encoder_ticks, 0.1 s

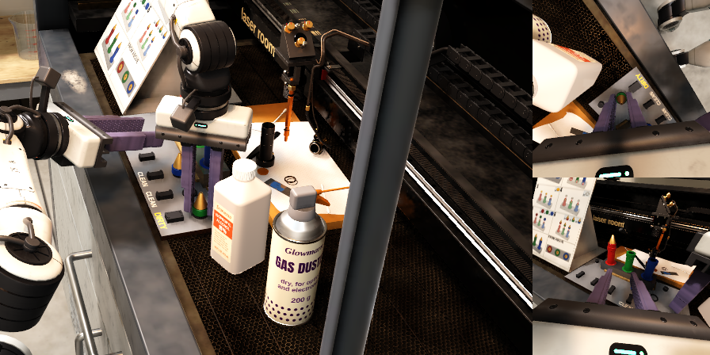R joints 64 -2 -101 110 -7 -69 -97, 392 246 78, 66 68 -32, 72 -70 0, 42. L joints 114 23 -127 91 -66 64 138, 492 132 31, 0 0 -100, -99 12 0, 24. Torso joints 284. Base. Camera 559 -793 726, 2 82 -57, 100 3 8
2780,2027,901,3294,1965,1263,943,42,3341,2306,599,3083,1295,2776,3623,24,284,0,0,2048

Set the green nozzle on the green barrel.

2786,2027,907,3271,1972,1287,943,42,3373,2319,612,3089,1315,2809,3624,15,284,0,0,2048
